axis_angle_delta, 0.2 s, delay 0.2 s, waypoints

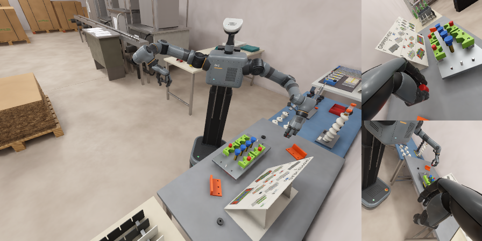R 448 -379 411, 1 0 -100, -8 100 0, 30, tips 17 24 124, 26 70 125, 6 70 124, -13 41 66. L 441 458 171, -2 -5 -100, -93 37 0, 13, tips 16 -30 124, 25 -59 126, 6 -60 124, -14 -43 56. Base. Camera 1416 -26 898, -77 -19 -61, -25 97 2

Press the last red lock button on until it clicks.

right position: 0.0 0.0 0.0; thumb: 0.0 0.0 0.0; index: 0.1 0.0 0.0; middle: 0.0 0.0 0.0; ring: 0.0 0.0 0.0
left position: 1.8 -10.3 1.4; rotation: -0.08 0.03 -1.00 16.8; gripper: 0.1; thumb: 0.3 -2.2 -0.7; index: -0.1 1.3 -0.5; middle: 0.0 0.8 -0.3; ring: 0.0 0.2 0.1
base: 0.0 0.0 0.0
